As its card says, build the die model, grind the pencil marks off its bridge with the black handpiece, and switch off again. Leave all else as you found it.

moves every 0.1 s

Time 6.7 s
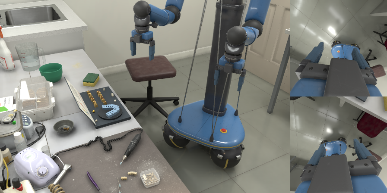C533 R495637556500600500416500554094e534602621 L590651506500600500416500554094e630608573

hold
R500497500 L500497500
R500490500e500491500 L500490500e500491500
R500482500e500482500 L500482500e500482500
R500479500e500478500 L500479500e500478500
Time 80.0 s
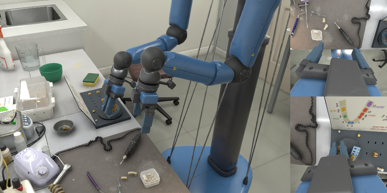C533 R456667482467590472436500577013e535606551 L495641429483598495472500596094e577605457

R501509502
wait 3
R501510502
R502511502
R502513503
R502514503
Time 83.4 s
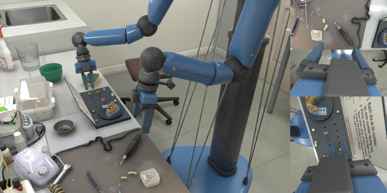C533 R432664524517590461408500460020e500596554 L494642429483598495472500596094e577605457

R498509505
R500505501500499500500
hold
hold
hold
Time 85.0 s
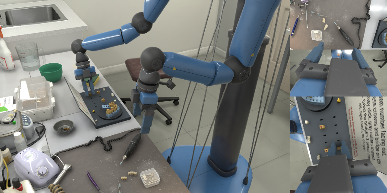C533 R431673526519591462410500456020e495593554 L495642429483598495472500596094e577605457

hold
hold
hold
R500499500500500500495
hold
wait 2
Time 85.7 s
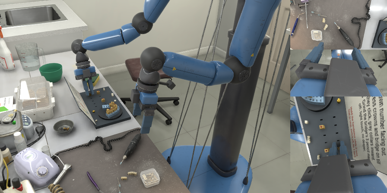C533 R431673526518591462410500456013e495593554 L495642429483598495472500596094e577605457

R501494500
R501487500
R500480500
R500476500500501499500
R502476497500505499500
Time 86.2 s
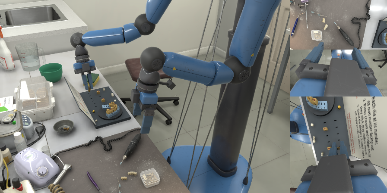C533 R431664526518591462409500458013e498595554 L495642429483598495472500596094e577605457

R505478493500510500500
R508484487500520500500
R512491482500529500500
R515497478500537500500
R516499476500541500500
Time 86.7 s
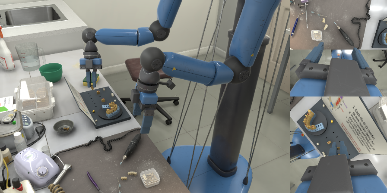C533 R437658517497591459400500508013e515602554 L495642429483598495472500596094e577605457

R517500476500543501500
R517500476499544501500
R517500478499543500500
R516500479499541500500
R515500480500539500500
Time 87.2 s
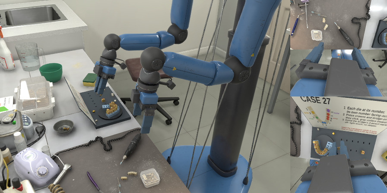C533 R446658504467591474436499577013e536606555 L495642429483598495472500596094e577605457

R516500482500538500500
R515502485499534500500
R512505487499528500500
R509510490500520500500
R506514494500513500500
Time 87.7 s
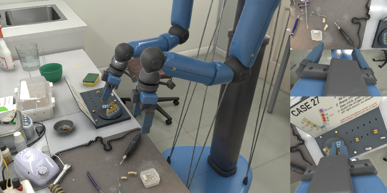C533 R453661497458590494483499599013e538606554 L495642429483598495472500596094e577605457

R503513498499508499500
R501508499499504500500
R501504500500501500500
hold
R500500500
hold
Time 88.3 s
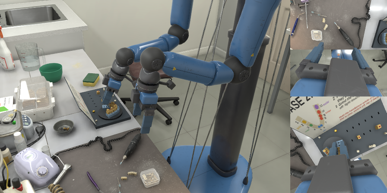C533 R453664497458591496488499599013e537606553 L495642429483598495472500596094e577605457

hold
R501500500
hold
R502501500501500501500
R502502500
R502503500
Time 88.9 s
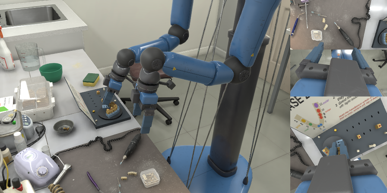C533 R454665497457590496488498599013e537606553 L495642429483598495472500596094e577605457

R501503500
R500504500
R500505500
R501506501
R501507501
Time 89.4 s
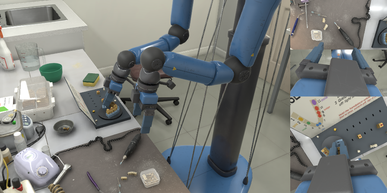C533 R454667497457590496488499599013e537606553 L495642429483598495472500596094e577605457

R501508501
R501507501
R502507501
hold
R502508501
hold
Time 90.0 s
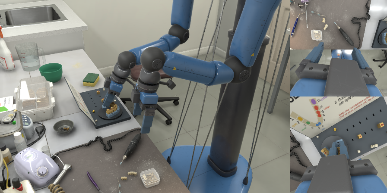C533 R454668497456590496488499599013e538606553 L495642429483598495472500596094e577605457

hold
R501504501
R500501500501499499510
R500500500501499499506
hold
hold
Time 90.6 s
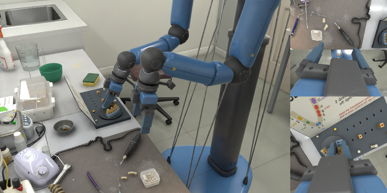C533 R454668497457590496488498599023e537606553 L495642429483598495472500596094e577605457

hold
hold
hold
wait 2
R500495500
R500490501500501500500
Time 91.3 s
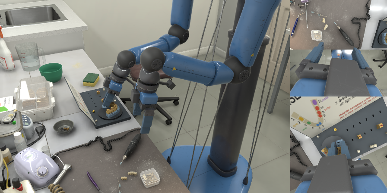C533 R454666497457590496488498599019e537606553 L495642429483598495472500596094e577605457

R499487504500504500500
R496487509500508500500
R491490521500519500500
R486494532500529500500
R483498539499535500500
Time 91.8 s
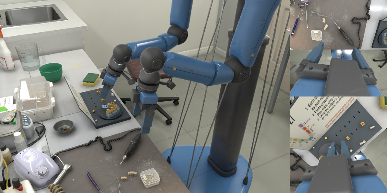C533 R449661508459590511522499598019e536606552 L495642429483598495472500596094e577605457

R482499542499539500500
R482500543500540500500
R483500542500539501500
R486501538500535501500
R488503532500530500500
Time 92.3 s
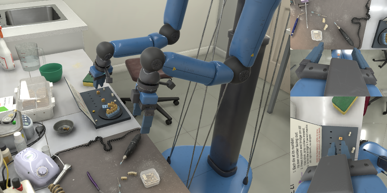C533 R441662528473591532577500564019e526605549 L495642429483598495472500596094e577605457

R492509523501522500500
R495513514501514500500
R497511506500507500500
R499507502
hold
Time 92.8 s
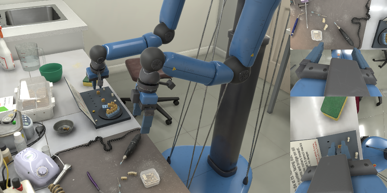C533 R438667536482591538590500543019e520603547 L495642429483598495472500596094e577605457

hold
hold
R500504500
R500509500
R501511500
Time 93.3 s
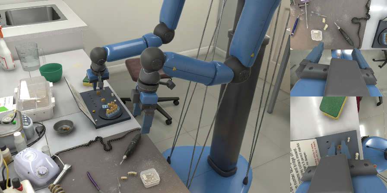C533 R438670536482591538590500543019e520603547 L495642429483598495472500596094e577605457

R501511500
R500509500
R499505499
R500502500
hold
R501500500500500500491
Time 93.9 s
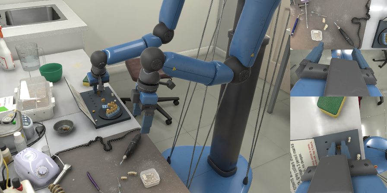C533 R438673536482591538590500543019e519603547 L495642429483598495472500596094e577605457

hold
hold
hold
hold
R500500500500500500495
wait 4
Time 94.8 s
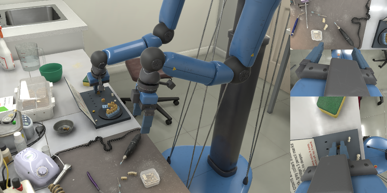C533 R438673535482591538590500543013e520603547 L495642429483598495472500596094e577605457

R500494500
R500487500
R500480501
R500476500500499500500
R502476494500495500500
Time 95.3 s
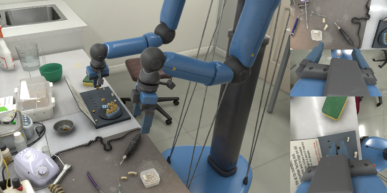C533 R438664535481591538589500545013e521603547 L495642429483598495472500596094e577605457

R504479487500489500500
R507485477500478500500
R510491467500468500500
R513496461500463500500
R514498459500460500500
